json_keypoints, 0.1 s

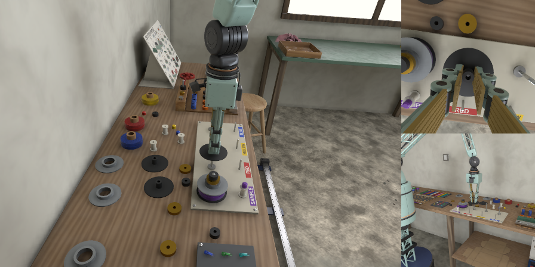R 385 -569 103, 0 0 -100, 0 -100 0, 19. Base. Camera 435 146 610, 0 -84 -55, -100 -4 6
{"arm": {"points": [385.1, -569.6, 223.0, 385.0, -550.0, 103.0, 384.9, -589.0, 103.0]}, "base": [0.0, 0.0, 0.000]}

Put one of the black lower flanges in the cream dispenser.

{"arm": {"points": [385.1, -569.7, 217.0, 385.0, -554.0, 97.0, 384.9, -584.9, 97.0]}}
